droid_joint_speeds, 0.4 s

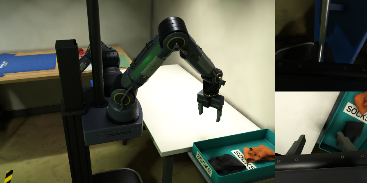R joints 25 26 19 110 -36 40 -13, 454 -268 963, 15 8 -98, 50 -87 1, 81. L joints 93 72 -44 88 85 80 -90, -50 514 703, 57 -9 -82, 82 0 57, 12. Torso joints 568. Base. Camera -147 -1109 1568, 25 86 -44, 96 -28 1

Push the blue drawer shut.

[0.00, -0.02, 0.01, 0.00, 0.01, 0.02, -0.01, 0.27, -0.23, -0.09, 0.03, 0.20, 0.09, -0.10, 0.01, 1.00, -0.008, 0.000, 0.000, 0.000]
